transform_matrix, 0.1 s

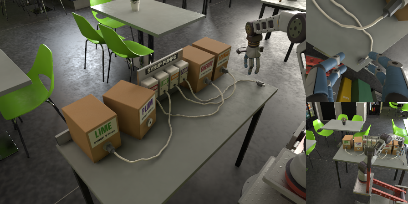R -170 -488 137, -12 13 -99, -74 -67 0, 56, tips 19 -36 146, 18 36 146, -18 36 147, -18 -36 147. Camera 1042 -80 836, -54 -55 -64, -71 71 -1
matrix: 0.662 -0.740 -0.117 -0.170 -0.729 -0.672 0.126 -0.488 -0.172 0.002 -0.985 0.137; gripper: 0.056; thumb: 0.019 -0.036 0.146; index: 0.018 0.036 0.146; middle: -0.018 0.036 0.147; ring: -0.018 -0.036 0.147

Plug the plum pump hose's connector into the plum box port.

matrix: 0.380 -0.922 -0.068 -0.199 -0.909 -0.387 0.158 -0.475 -0.172 0.002 -0.985 0.129; gripper: 0.057; thumb: 0.019 -0.037 0.146; index: 0.018 0.037 0.146
